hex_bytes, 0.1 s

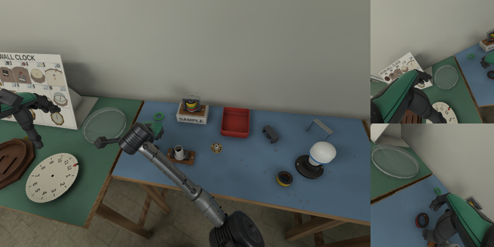R -179 565 351, 1 100 0, -8 0 100, 55, tips 15 12 124, 24 82 126, 6 82 125, -10 40 66, -22 39 59. L -405 366 303, 0 100 -1, 8 -1 -100, 96, tips 15 12 123, 21 -106 124, 4 -106 125, -13 -107 122, -28 -104 102. Base. Camera 617, -8 79 61, 99 10 0

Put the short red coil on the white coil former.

80D8058288008008006EA800800800800800800800800800800800800800800800800800800800800800000800800800800800800800800800800800800800800800800800800
